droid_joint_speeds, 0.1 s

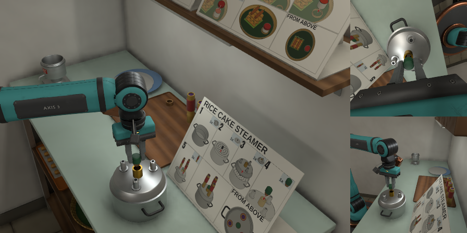R joints 34 -7 97 0 91 -102, 494 -288 191, 0 0 -100, -93 38 0, 26. Camera -17 -1007 968, 55 59 -59, 73 -68 -1

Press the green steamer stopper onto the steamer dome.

[0.01, 0.00, 0.10, 0.00, -0.10, -0.01, 1.00]
